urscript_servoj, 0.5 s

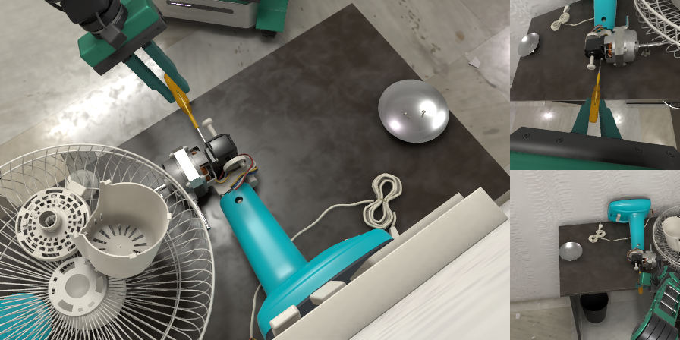R joints 11 46 26 85 -13 40 -19, 970 154 38, 11 49 -86, 58 -74 -35, 19. Camera 1404 372 901, -34 -6 -94, -17 98 0
servoj([0.1948, 0.8052, 0.4518, 1.4832, -0.2336, 0.6994, -0.3268])
rq_move(217)

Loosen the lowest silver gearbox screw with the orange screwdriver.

servoj([0.4674, 1.2850, 0.8740, 1.1353, -0.5027, 1.1121, -0.0252])
rq_move(255)
